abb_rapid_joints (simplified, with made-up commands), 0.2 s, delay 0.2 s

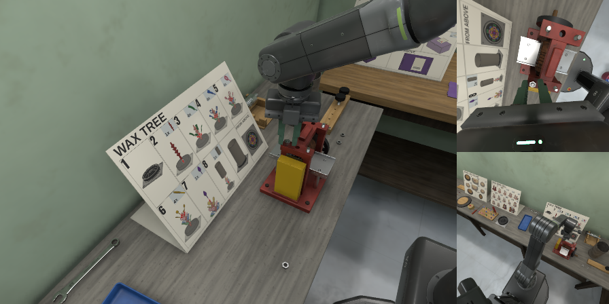R joints 8 29 92 0 59 -118, 495 -131 181, 0 0 -100, -94 -33 0, 20. Torso joints 454. Camera 327 355 626, 42 -59 -69, -84 -54 -5
MoveAbsJ [8.4,29.2,92.0,-0.2,58.6,-117.8], v10, fine, tool0;
g_MoveTo 20.1;
Set_torso [454.3];

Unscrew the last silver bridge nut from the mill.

MoveAbsJ [8.4,29.3,91.8,-0.1,59.0,-63.8], v10, fine, tool0;
